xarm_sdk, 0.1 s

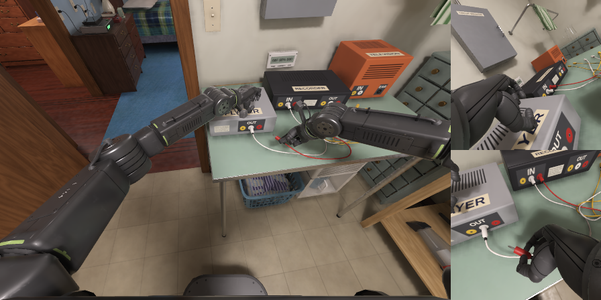R 553 -196 66, 0 68 -73, 72 -51 -47, 2, tips 15 28 90, 16 48 92, 6 37 53, -8 34 48, -18 34 43. L 683 -117 134, 32 -48 -82, -67 50 -55, 12, tips 14 -22 90, 14 -57 91, 5 -36 63, -8 -34 56, -18 -33 50. Base. Head 0 50. Camera 124 -2 529, 64 0 -76, 0 -100 0
right.set_servo_cartesian([552.8, -196.0, 65.9, -147.2, -29.8, 37.3])
right.set_gripper_position(19)
right.move_thumb(15.0, 28.1, 89.9)
right.move_index(15.8, 47.7, 91.6)
right.move_middle(5.7, 37.2, 53.3)
right.move_ring(-8.3, 34.3, 48.0)
right.move_little(-18.0, 33.6, 43.3)
left.set_servo_cartesian([682.8, -116.8, 134.2, -146.1, -9.0, -133.1])
left.set_gripper_position(131)
left.move_thumb(14.2, -21.9, 90.1)
left.move_index(14.2, -57.4, 91.3)
left.move_middle(5.2, -36.4, 62.8)
left.move_ring(-8.5, -33.9, 55.7)
left.move_little(-18.1, -32.6, 49.7)
base.move(0.0, 0.0, 0.0)
head.move(-0.1, 50.0)

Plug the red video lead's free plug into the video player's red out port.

right.set_servo_cartesian([556.8, -195.2, 63.4, -147.1, -29.6, 37.3])
right.set_gripper_position(0)
right.move_thumb(16.7, 42.8, 81.3)
right.move_index(18.4, 32.9, 81.7)
right.move_middle(5.8, 37.3, 53.4)
right.move_ring(-8.4, 34.3, 48.3)
right.move_little(-17.7, 33.7, 43.3)
left.set_servo_cartesian([687.1, -115.9, 131.2, -146.2, -9.2, -133.1])
left.set_gripper_position(135)
left.move_thumb(14.0, -21.9, 90.1)
left.move_index(13.8, -57.5, 91.3)
left.move_middle(5.2, -36.4, 63.0)
left.move_little(-17.9, -32.6, 49.6)
base.move(18.5, 3.8, 0.0)
head.move(0.0, 50.0)
